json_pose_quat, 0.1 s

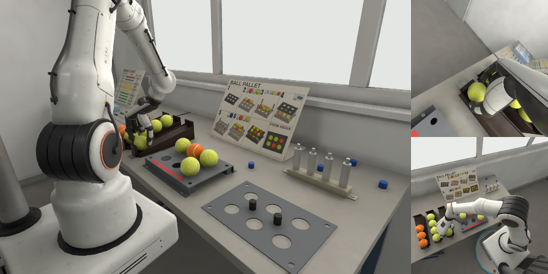R 424 394 57, 0 0 -100, -24 97 0, 37, tips 22 26 176, 22 108 177, 9 62 99, -14 57 89, -30 57 79. Base. Camera -85 -450 436, 69 63 -37, 66 -75 -4
{"arm": {"position": [0.424, 0.394, 0.057], "rotation": [0.002, -0.121, 0.993, 0.000], "gripper": 0.037, "thumb": [0.022, 0.026, 0.176], "index": [0.022, 0.108, 0.177], "middle": [0.009, 0.062, 0.099], "ring": [-0.014, 0.057, 0.089], "little": [-0.030, 0.057, 0.079]}, "base": [0.000, 0.000, 0.000]}

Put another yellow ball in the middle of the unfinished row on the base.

{"arm": {"position": [0.423, 0.391, 0.079], "rotation": [0.002, -0.123, 0.992, 0.000], "gripper": 0.022, "thumb": [0.021, 0.035, 0.175], "index": [0.022, 0.099, 0.176], "middle": [0.009, 0.062, 0.095], "ring": [-0.014, 0.057, 0.085], "little": [-0.029, 0.058, 0.076]}}
